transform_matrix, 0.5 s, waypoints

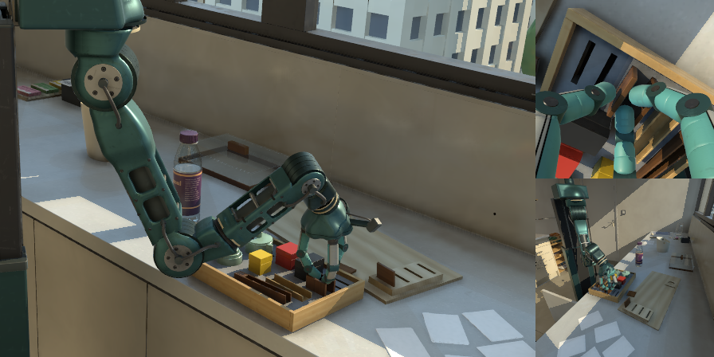R 497 -48 935, 6 3 -100, -90 -42 -7, 14, tips 0 -19 153, 12 7 151, -12 7 152. Base. Camera -145 -1353 1663, 34 87 -35, 94 -34 7
matrix: 0.426 -0.903 0.064 0.497 -0.905 -0.425 0.028 -0.048 0.002 -0.069 -0.998 0.935; gripper: 0.014; thumb: 0.000 -0.019 0.153; index: 0.012 0.007 0.151; middle: -0.012 0.007 0.152
base: 0.000 0.000 0.000

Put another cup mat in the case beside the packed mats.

matrix: 0.410 -0.910 0.063 0.514 -0.912 -0.409 0.024 -0.046 0.004 -0.067 -0.998 0.964; gripper: 0.017; thumb: 0.000 -0.018 0.153; index: 0.014 0.008 0.152; middle: -0.015 0.008 0.152
